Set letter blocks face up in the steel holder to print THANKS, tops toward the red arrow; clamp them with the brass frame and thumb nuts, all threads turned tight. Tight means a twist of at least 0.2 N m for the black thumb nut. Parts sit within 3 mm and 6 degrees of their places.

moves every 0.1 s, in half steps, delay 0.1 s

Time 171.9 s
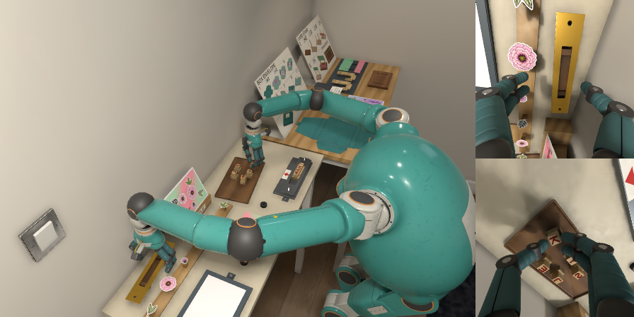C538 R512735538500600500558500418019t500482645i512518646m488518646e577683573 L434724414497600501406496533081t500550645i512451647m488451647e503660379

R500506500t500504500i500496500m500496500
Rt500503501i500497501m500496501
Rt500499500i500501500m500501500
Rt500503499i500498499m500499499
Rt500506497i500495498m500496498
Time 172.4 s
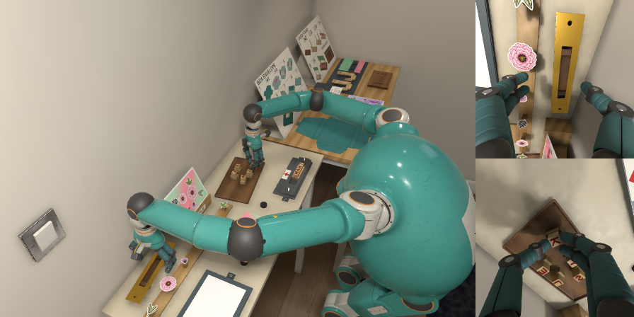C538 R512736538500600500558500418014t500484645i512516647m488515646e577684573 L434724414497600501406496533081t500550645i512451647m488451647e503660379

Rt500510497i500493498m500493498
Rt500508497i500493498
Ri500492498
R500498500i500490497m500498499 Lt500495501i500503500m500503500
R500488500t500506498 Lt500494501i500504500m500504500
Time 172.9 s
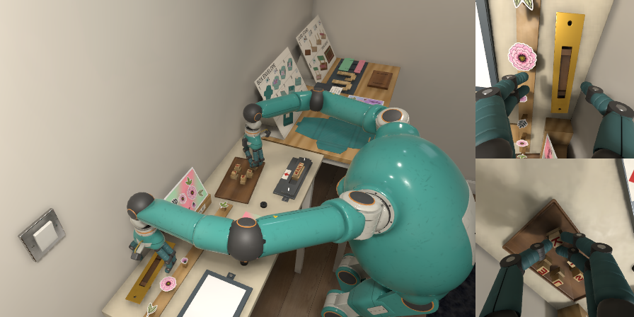C538 R512735538500600500558500418007t500488644i512517647m488508644e577684573 L434724414497600501406496533080t500549645i512452647m488452647e503660379

R500474500m500499500 Lt500495500i500504500m500504500
R506450497t500505498 L497506506i500504500m500504500
R516436491e507462507 L490516512i500504500m500504500
R542450475500496500500t500505498i500492497 L484526518501502499500t500499500i500505500m500505500
R568476459499492499500t500504499i500493498m500501501 L482532519t500498500i500502500m500502500
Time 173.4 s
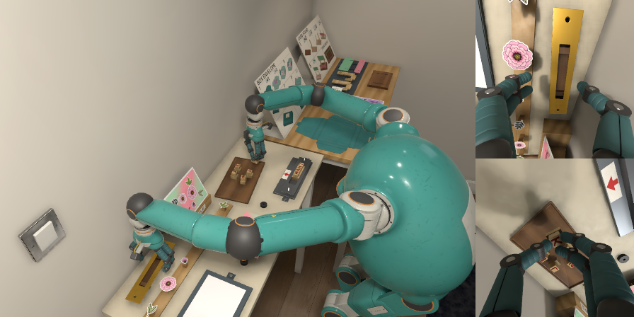C538 R516724535500600500559500419006t500488644i512516647m488507644e578677575 L432728416497600502406497533069t500544646i512458647m488458647e501662382

R581492452499492499500 L488534511500502500500t500489499i500507499m500507499
R584500449500492497500t500503499m500502501 L496536504t500497500i500502500m500502500
R583502448500490497500i500494498 L500532500t500491499i500508499m500508499
R581502449497490497500t500502499m500502500 L500524500t500503500i500498500m500498500
R578502452497492497500t500501499i500495498m500502500e511498509 L500516500
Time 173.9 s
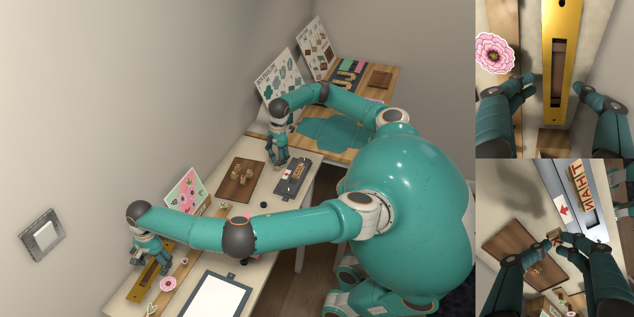C538 R536723523501600500565500424008t500487645i512516647m488509645e583678578 L431735418497600502406497534055t500536645i512464646m488464646e499665385

R572506457499494496500t500501500 L500512500
R551518469500496497500t500503499i500494498
R529530481t500506498i500492498m500498500
R513530491t500507497m500497499
R503522497
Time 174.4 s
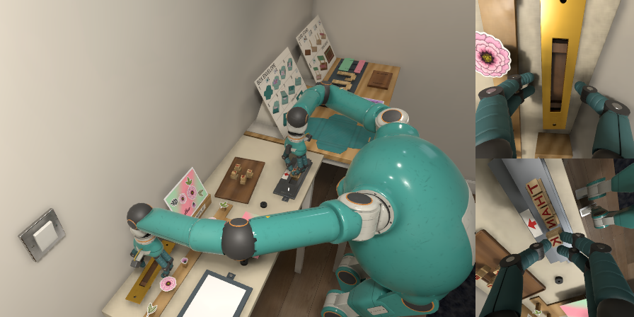C538 R551728514502600499568498426008t500487645i512516647m488509645e585681580 L431737418497600502406497534063t500540645i512460646m488460646e499666385

Rt500505499i500493498m500499500
Rt500504499m500501500
Rt500503499
Rt500502499i500494498m500502501
Rt500501499i500495498m500502501
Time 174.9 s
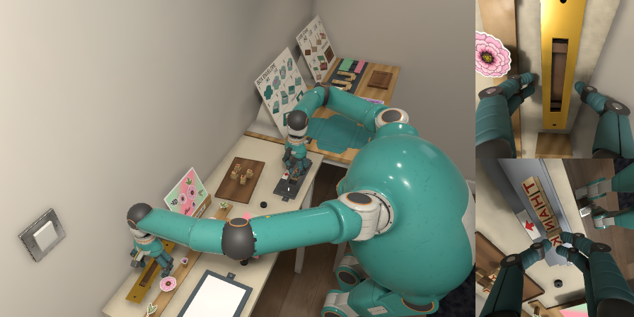C538 R550729514502600499568498426008t500487645i512516647m488509645e585681580 L431737418497600502406497534063t500540645i512460646m488460646e499666385

Rm500502501
Rt500502500
Rt500504499i500495498
R500502500t500506498i500494498m500498499
R499504501499500496500t500505498m500499499
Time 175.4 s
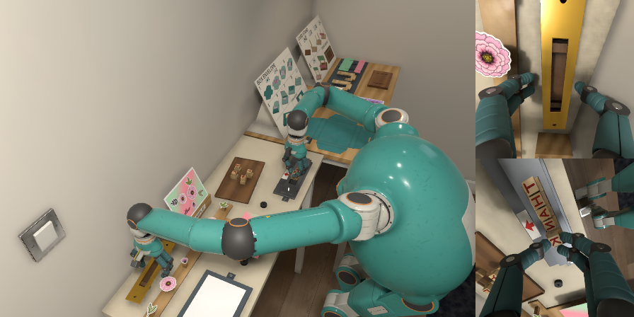C538 R550729514502600499568498426009t500486645i512515646m488511646e585681580 L431737418497600502406497534063t500540645i512460646m488460646e499666385

R497508500496500493500m500499500
R497508500497500494500t500503499i500495498
R500510500
R500510500m500501500
R500510500i500495499
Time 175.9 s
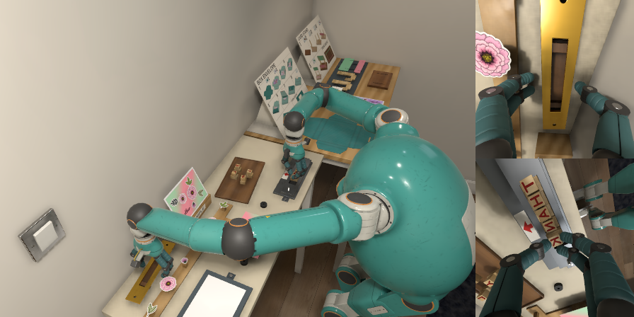C538 R550732514506600498567494426009t500486645i512516646m488510645e585683579 L431737418497600502406497534063t500540645i512460646m488460646e499666385

R500510500t500502499
R501510499
R501510501t500503499
R501508501i500495498
R500504503
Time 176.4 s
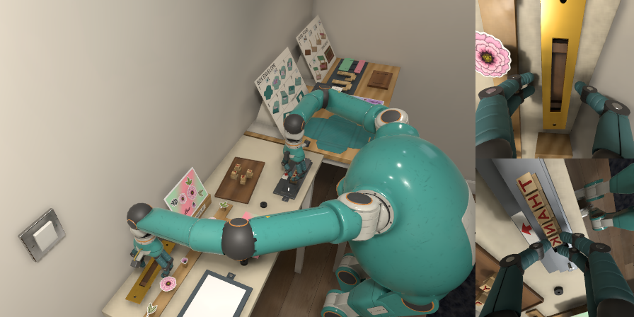C538 R550734515506600498567494426010t500486645i512515647m488511645e585685580 L431737418497600502406497534063t500540645i512460646m488460646e499666385

R500502503
hold
R501500501
hold
hold
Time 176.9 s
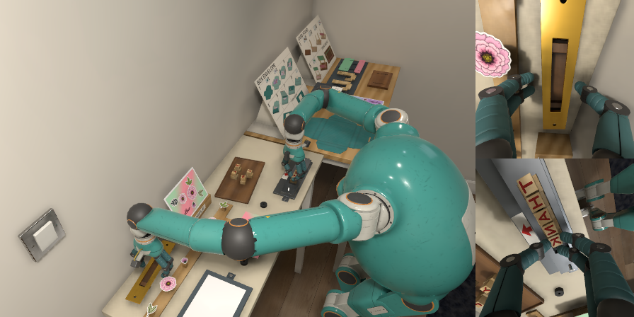C538 R550734515506600498568494426009t500486645i512516647m488511645e585685580 L431737418497600502406497534063t500540645i512460646m488460646e499666385

R500502500i500496499 L499500501t500496500i500504500m500504500
Rt500501500i500499500 L496500501t500488500i500512500m500512500
R500502500t500499500i500501500m500501500 Lt500495500i500504500m500504500
Rt500497500i500502500m500503500 L497502503i500502500m500502500
Rt500496500i500503500m500504500 Lt500499500i500501500m500501500
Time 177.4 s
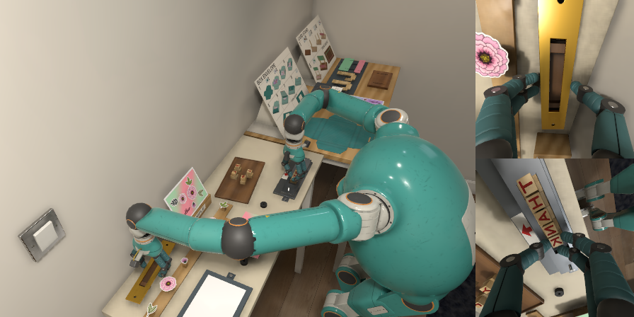C538 R550734515506600498567494426012t500485646i512517647m488511645e585685580 L430738418497600502406497534050t500534645i512467647m488467647e498667386

R500498500t500495500i500504500m500505500 Lt500490498i500508499m500508499
R500486500t500488500i500511500m500513501 Lt500482496i500514497m500514497
R497470500t500488500m500514501 Lt500500501i500501500m500501500
R477452502500508500500 Lt500493499i500505499m500505499
R455442504500516500500 Lt500484496i500512498m500511498
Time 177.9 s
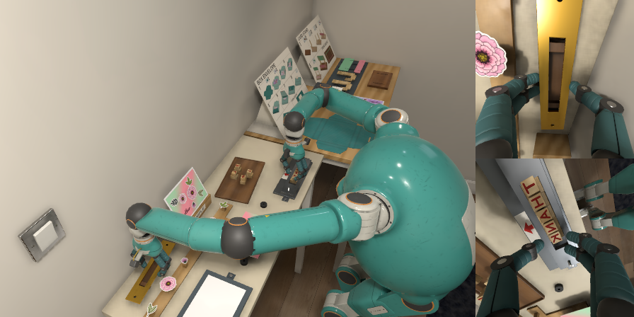C538 R549728515506600498566494425038t500472646i512528647m488526646e584682579 L430738418497600502406497534045t500532646i512470646m488470646e498667386

R426460506500526503500 Lt500478493i500516496m500515496
R403486508501534504500 Lt500480494i500515497
R394500509504540504500
R392500510504542504500e456488459 Lt500482495m500514497
R396500509503540506500e456486456 Lt500483495i500514497
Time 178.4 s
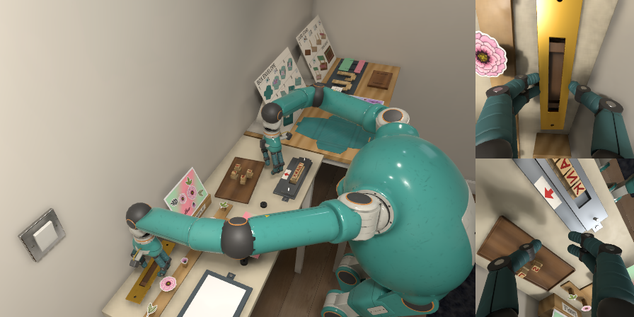C538 R526724517503600498542497409041t500470646i512529647m488528646e576679573 L430738418497600502406497534042t500530645i512470646m488470646e498667386

R402502509503534506500 Li500513497m500513497
R419512507503524503500 Lt500484495
R440522506503516503500 Lt500484496m500512498
R467526503
R489522502
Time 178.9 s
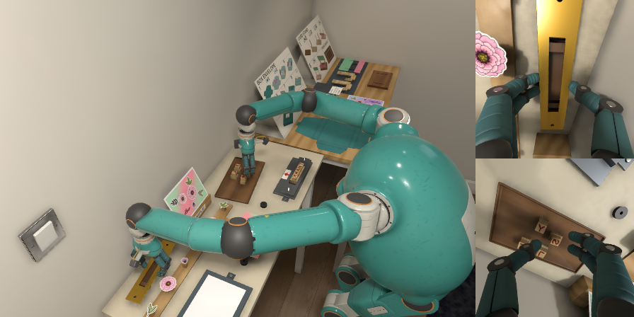C538 R505727519501600500519500402041t500470646i512529647m488528646e566677561 L430738418497600502406497534043t500530645i512470646m488470646e498667386

R497514500
Lt500485496i500512498
R500500500500502500500
Li500511498m500511498
hold
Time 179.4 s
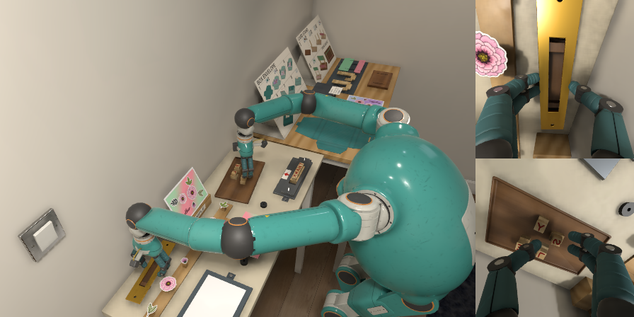C538 R504729519500600500519500402041t500470646i512529647m488528646e566679560 L430738418497600502406497534043t500530645i512470647m488470646e498667386

hold
R500510497500498500500t500509500i500491500m500492500
R499520496499496501500t500512500i500487499m500488500 Lt500486497
R499526496t500512500i500487499m500488500
R500526497500498500500t500502500i500498500m500499500
R499520499t500505498i500496499m500497499 Li500510498m500510498
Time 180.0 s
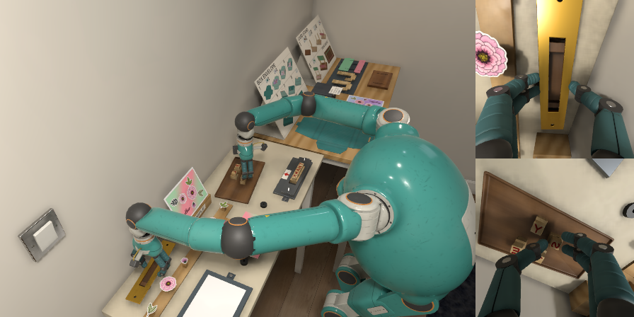C538 R504733518500600499520499402018t500482646i512517646m488517647e566681560 L430738418497600502406497534043t500530645i512470647m488470647e498667386

R499512499t500501500i500499500m500499500
R500506500t500505499i500496499m500496499
Rt500507498i500495499m500494499 Lt500487497
Rt500502500i500498500m500498500 Lm500509498
Ri500501500m500499500
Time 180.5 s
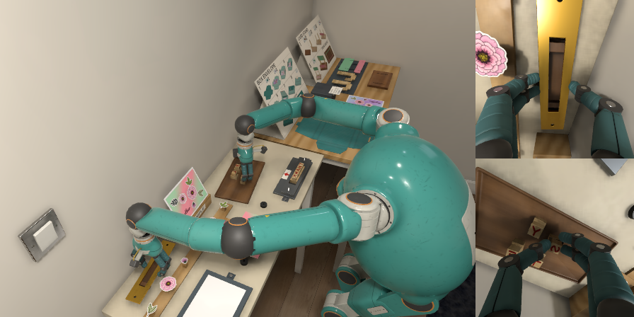C538 R504736518500600500521500402011t500486645i512513646m488516646e566683560 L430738418497600502406497534043t500530645i512470647m488470647e498667386

Rt500503499i500499500m500496499 Lt500488497i500509498
Rt500507497i500496499m500493498
Ri500495498
Rt500508497i500495498m500492497
R500498500t500507498i500497499
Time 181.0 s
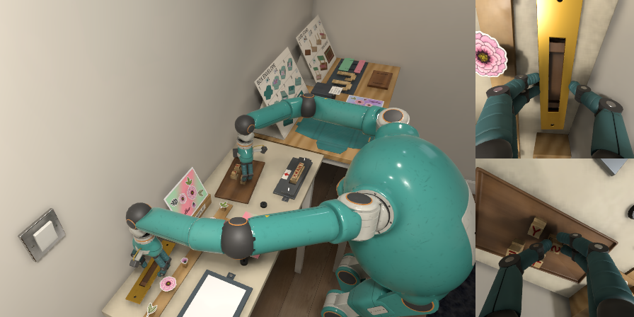C538 R504735518500600500521500402009t500487644i512510645m488516646e566683560 L430738418497600502406497534043t500530645i512470647m488470647e498667386

R500484500m500491497
R503468500500504500500
R516446496500522500500i500499500m500490497
R534434493500544500500e514464517
R560454488499568501500e523474531
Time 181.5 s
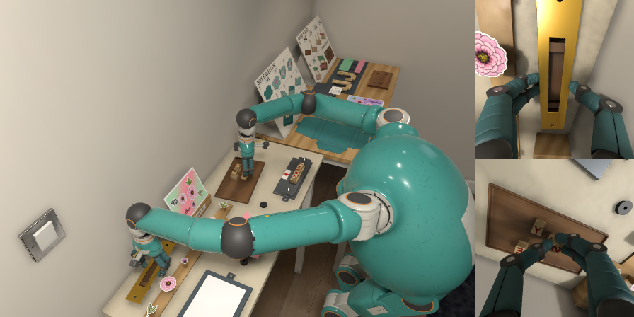C538 R507725517500600500504500400007t500488644i512508644m488516647e567677562 L430738418497600502406497534043t500530645i512470647m488470647e498667386

R578482484497586500500t500505498m500491497e533494538 L500500500
R584500485497596500500i500501501m500492498e533506538
R578500484497600500500t500504499e530502532 L500500500
R578504484499602499500m500492497
R578498484497602500500t500503499i500501500m500493497 Lt500487496i500510498
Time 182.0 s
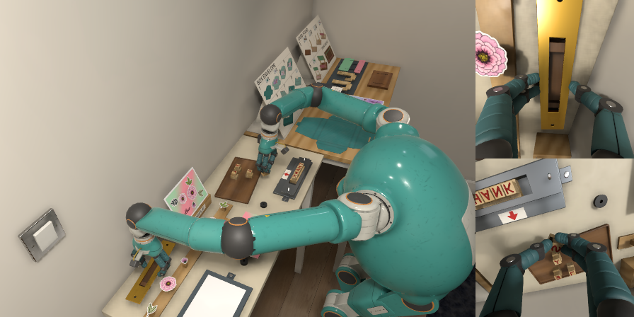C538 R529723513498600500426499433008t500487645i512508645m488516647e575677572 L430738418497600502406497534043t500531645i512470647m488470646e498667386

R584502482497600500500t500502499i500502500m500494498
R586502483497594500500m500495498
R571514486499574499500t500502499i500502501 Lt500486497m500510498
R550528489499548499500t500504499i500500501m500493498 Lt500485496i500511498m500511498
R526532495499526499500t500506498i500499500m500492498
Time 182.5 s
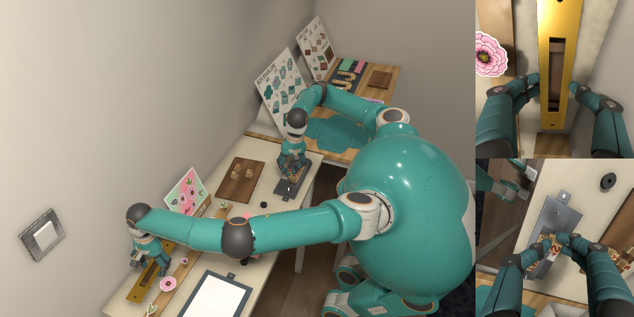C538 R548725510497600501400497497009t500486645i512510645m488516647e580677576 L430738418497600502406497534043t500531645i512470647m488470646e498667386

R507526499i500498499e503508500
R500514500t500505498
R500504500t500503499i500500501m500494498
Ri500501501
Rt500502500i500502501m500495498
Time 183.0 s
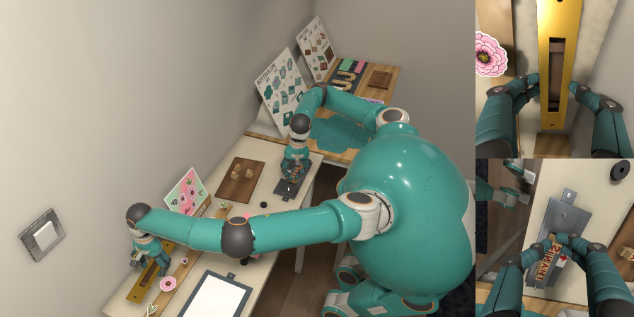C538 R550729509498600500400498504008t500487645i512509645m488516647e581680577 L430738418497600502406497534043t500530645i512470647m488470647e498667386

Rt500501499
Rt500501500m500496499
Ri500502500m500497499
Ri500501500m500496499
Ri500501500m500497499
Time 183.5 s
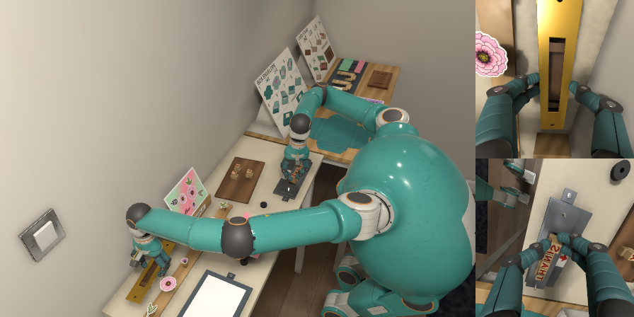C538 R550729509498600500400498504011t500485646i512511646m488516647e581680577 L430738418497600502406497534043t500530645i512470647m488470647e498667386

R500502497500494497500t500502499
R500506497500490494500
R500508500500494494500
R500510500500498497500
R500510500t500503499m500496499
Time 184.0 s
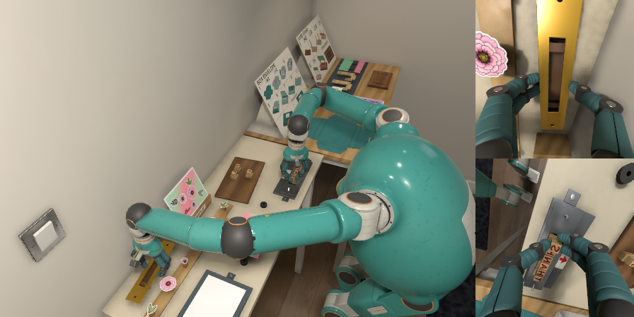C538 R550731509501600500400501499011t500486646i512512646m488516647e580681576 L430738418497600502406497534043t500530645i512470647m488470647e498667386

R500510500t500504499i500499500
R500510500
R500510500t500503499
R500510500t500502499
R501512501t500501500i500501500m500496499
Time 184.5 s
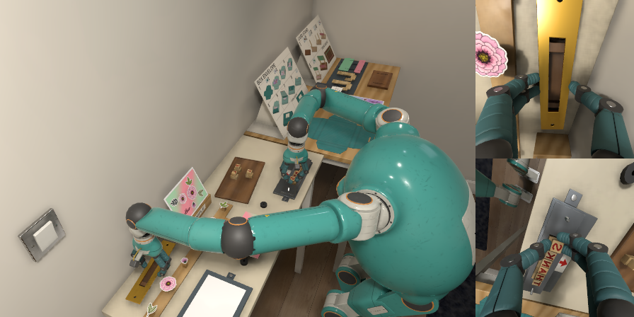C538 R550733509501600500400501499010t500487645i512511646m488516647e580682576 L430738418497600502406497534043t500530645i512470647m488470647e498667386

R501498501
Rm500496499
R500498503
hold
hold
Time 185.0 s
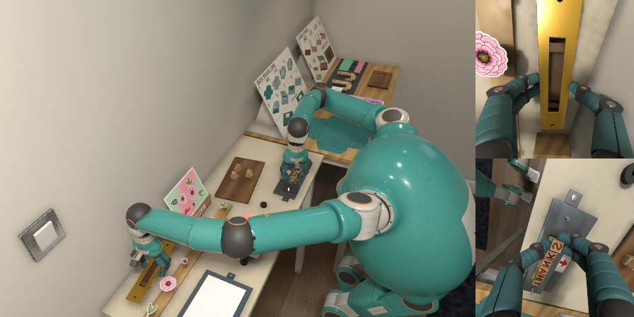C538 R550733509501600500400501499011t500486646i512512646m488516647e580682576 L430738418497600502406497534043t500530645i512470647m488470647e498667386

hold
R500500503496500501500m500497499
R503502506486502505500t500501499i500501500
R504502507480504508500
R504502510478506509500
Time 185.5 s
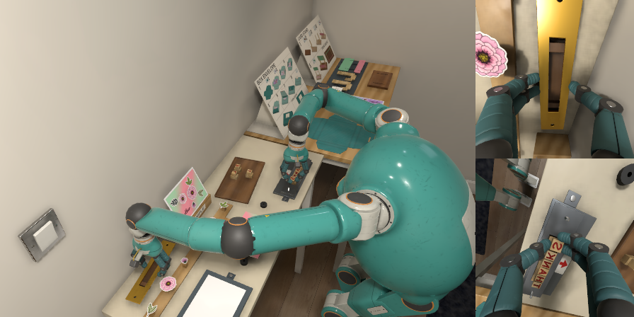C538 R550732509498600492400498501011t500486646i512513646m488516647e586683580 L430738418497600502406497534043t500530645i512470647m488470647e498667386

R504504510477504508500t500503499i500499500m500496499
R505504509477504508500t500504499i500497500m500495499
R504506507481504506500t500506498i500496499m500493498
R500500500504500499500
hold
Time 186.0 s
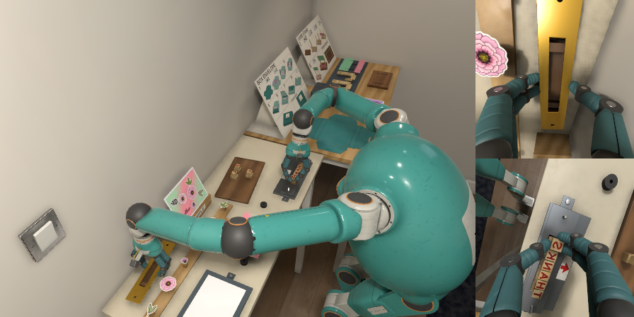C538 R550732510492597479400492504010t500487645i512512646m488517647e595686585 L430738418497600502406497534043t500530645i512470647m488470647e498667386

hold
hold
R500500500
R500500500499500501500t500503499i500499500m500495499
R501496501494504505500i500501500
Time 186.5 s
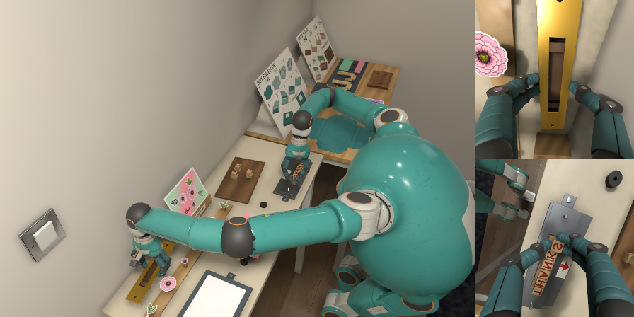C538 R550732510492598481400493504009t500487645i512511646m488516647e594686585 L430738418497600502406497534043t500530645i512470647m488470647e498667386

R504494502490508510500t500502499 Lt500486497m500510498
R504498502493506507500m500496498
R501504501t500501499
R500506500t500501500m500497499
R500510500t500503499i500499500m500495499
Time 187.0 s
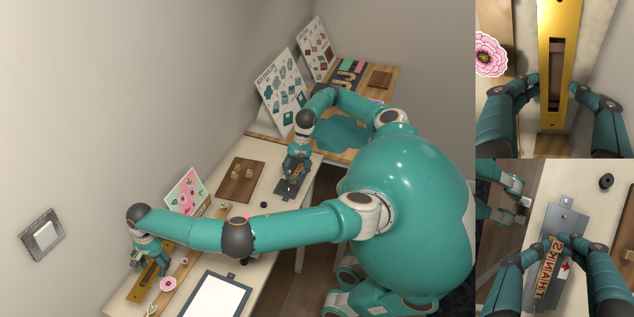C538 R551732510487596476401489508010t500486645i512512646m488516647e598686587 L430738418497600502406497534043t500530645i512470647m488470647e498667386

R500512500t500505499i500498500
R500510500t500504499 Lt500487497i500510498m500509498
R500510500t500503499i500499500 Lt500488497
R500508500
R500504500t500502499 Li500509498
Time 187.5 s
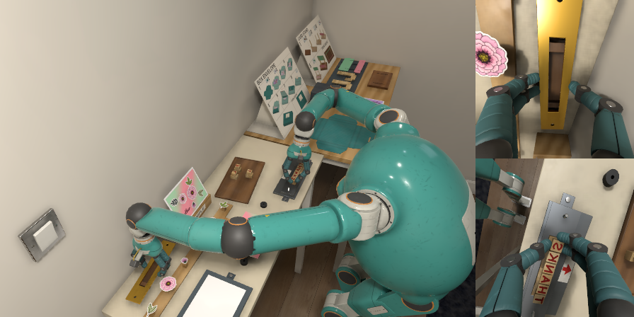C538 R551735510487596476401489508009t500487645i512511646m488516647e598688587 L430738418497600502406497534043t500530645i512470647m488470647e498667386

Ri500501500m500496499
Rt500501500
Rm500497499
R500504500m500498499 L500498500
Rt500500499m500499500 L500490500
Rt500499500m500501500 L501476501
Rt500497500i500502500m500502500 L510454499
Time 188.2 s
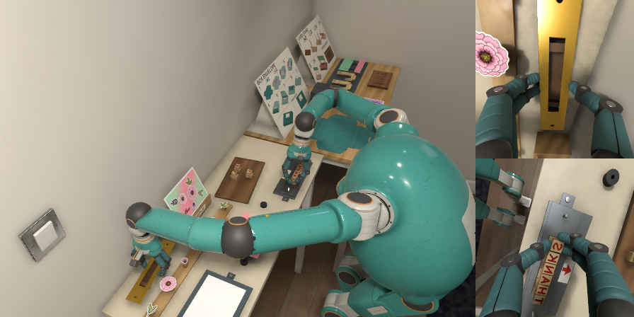C538 R550735510487596476401489508010t500487645i512512646m488516647e598688587 L430737418497600502406497534043t500530645i512470647m488470647e498666386

Rt500496500i500504500m500504500 L523442495
R503504500t500495500i500505500m500505500 L550452486
R503502500t500485501i500513500m500513500 L578476482
R503488500t500475501i500518500m500522500 L594492486501502499500
R499470501500498500500t500473501m500517500 L596496501
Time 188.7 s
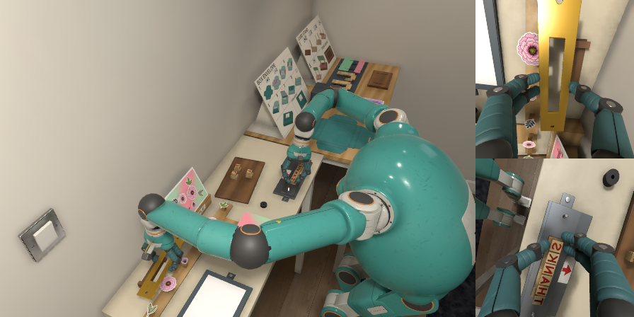C538 R551734510487596476401489508035t500474645i512524646m488528647e598688587 L446727415497600502406496534043t500530645i512470647m488470647e507659370

R487446509503486500500t500486500m500506500 L593496520
R470432520504468499500t500499500m500498500 L586498537
R444452536509444497500t500505500 L580500551499502499500
R423482547511424498500 L573498558
R415496552516410499500 L567498566501502499500e491490517
